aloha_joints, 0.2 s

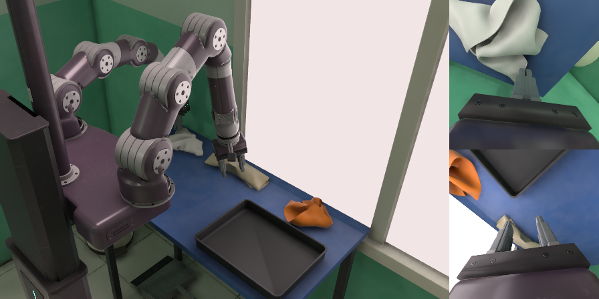R joints -9 33 17 117 -32 3 -19, 421 -139 150, 17 0 -99, -85 50 -15, 49. L joints 13 72 16 49 3 41 2, 581 300 40, 5 -2 -100, -29 96 -3, 2. Torso joints 795. Base. Camera -444 -913 1041, 60 56 -58, 69 -72 1
[0.223, 1.249, 0.287, 0.854, 0.046, 0.710, 0.040, 0.02, -0.154, 0.572, 0.299, 2.050, -0.565, 0.056, -0.335, 0.52, 0.795, 0.000, 0.000, 0.000]

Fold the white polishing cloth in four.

[0.214, 1.100, 0.343, 0.975, 0.012, 0.663, 0.047, 0.05, -0.154, 0.572, 0.299, 2.050, -0.565, 0.056, -0.335, 0.53, 0.795, 0.000, 0.000, 0.000]
